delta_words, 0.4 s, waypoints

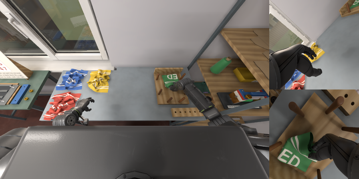R 341 672 410, 2 51 86, -1 86 -51, 1, tips 13 27 106, 22 40 105, 5 42 107, -8 36 47, -18 35 43. L -300 600 195, 3 98 20, -13 21 -97, 41, tips 12 -13 105, 20 -66 105, 5 -66 105, -8 -33 56, -18 -33 50. Base. Head 0 62. Camera 762, 0 88 47, 100 0 0

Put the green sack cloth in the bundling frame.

R right 1 down 37 near 41 tipnear 14 ccw 2 close 1t502526491i495490496m499487493r500499500l501499501 L right 0 close 1t501500500i500501500m500500500r500500500l500500500 B500500500
